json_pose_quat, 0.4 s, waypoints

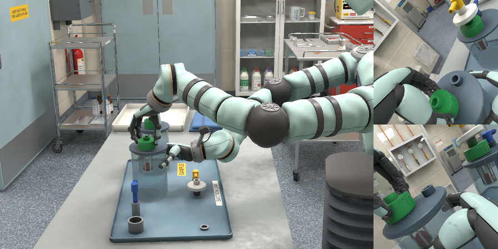R 649 213 106, 58 79 -21, 81 -59 0, 81, tips 13 -8 104, 18 96 100, 4 95 102. L 651 233 174, 0 -1 -100, -96 29 0, 39, tips 14 -14 104, 18 -65 105, 3 -66 105. Base. Camera 222 1432 620, 25 -92 -30, -97 -25 -2
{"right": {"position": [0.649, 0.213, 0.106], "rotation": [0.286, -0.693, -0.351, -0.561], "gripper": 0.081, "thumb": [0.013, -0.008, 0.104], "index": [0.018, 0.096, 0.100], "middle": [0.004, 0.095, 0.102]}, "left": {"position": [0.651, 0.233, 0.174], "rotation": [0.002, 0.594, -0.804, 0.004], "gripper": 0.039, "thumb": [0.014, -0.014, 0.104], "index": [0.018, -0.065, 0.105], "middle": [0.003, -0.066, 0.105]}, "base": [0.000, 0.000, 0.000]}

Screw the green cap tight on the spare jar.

{"right": {"position": [0.648, 0.212, 0.106], "rotation": [0.289, -0.691, -0.355, -0.560], "thumb": [0.013, -0.011, 0.102], "index": [0.018, 0.099, 0.098], "middle": [0.004, 0.098, 0.101]}, "left": {"position": [0.651, 0.234, 0.175], "rotation": [0.002, 0.589, -0.808, 0.003], "gripper": 0.043, "thumb": [0.014, -0.012, 0.104], "index": [0.018, -0.068, 0.105], "middle": [0.003, -0.068, 0.105]}}
